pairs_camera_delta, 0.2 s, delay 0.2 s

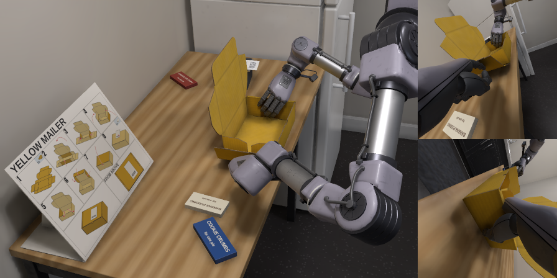R 208 -93 1762, -47 66 59, -25 54 -81, 4, tips 14 46 123, 22 65 123, 5 63 126, -12 64 121, -32 64 109. L 118 122 1406, 10 61 78, 15 77 -62, 0, tips 33 -78 94, 28 -122 115, 5 -40 64, -11 -37 59, -27 -36 54. Base. Camera 1809, -7 -82 -57

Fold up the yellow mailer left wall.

R: position x=+2 y=+9 z=+2 rotation rx=+0.4 ry=-0.7 rz=+1.0 grip=-4 thumb thumb_x=+5 thumb_y=+29 thumb_z=-16 index index_x=+0 index_y=-4 index_z=-1 middle middle_x=+0 middle_y=-14 middle_z=-6 ring ring_x=+0 ring_y=-2 ring_z=+0 little little_x=+0 little_y=-1 little_z=+0 | L: position x=+14 y=+27 z=+24 rotation rx=-0.1 ry=-0.9 rz=-0.8 thumb thumb_x=+0 thumb_y=+1 thumb_z=+1 index index_x=+0 index_y=+7 index_z=+4 middle middle_x=+0 middle_y=+0 middle_z=+0 ring ring_x=+0 ring_y=+0 ring_z=+0 little little_x=+0 little_y=+0 little_z=+0 | base forward=+0 left=+0 turn_left=+0.0
